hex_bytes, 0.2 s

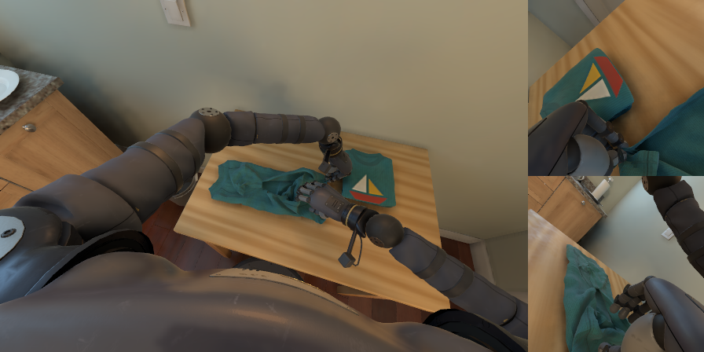R 130 571 225, -26 89 37, -73 -43 53, 40, tips 15 19 124, 21 74 125, 4 74 125, -13 75 122, -28 77 109. L 233 617 341, -17 98 5, -95 -18 25, 0, tips 15 -43 124, 22 -52 126, 3 -46 124, -13 -47 122, -28 -49 109. Camera 1430, 0 87 49, 100 0 0

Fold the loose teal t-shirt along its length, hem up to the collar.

81883B83A8757E6977950800800800800800800800800800800800800800800800800800800800800800FFF800800800800800800800800800800800800800800800
